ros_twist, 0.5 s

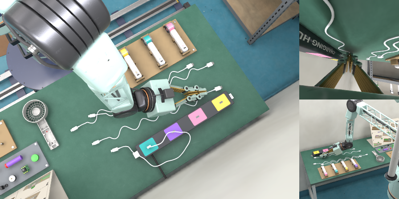R 782 540 24, 26 84 -47, -96 30 0, 1. Base. Camera 870 241 1024, -17 11 -98, 52 86 1

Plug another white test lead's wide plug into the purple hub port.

twist: {linear: {x: -0.082, y: 0.010, z: 0.005}, angular: {x: 0.00, y: 0.00, z: 0.00}}
gripper: {position: 0.000}
cmd_vel: {linear: {x: 0.000, y: 0.000}, angular: {z: 0.000}}
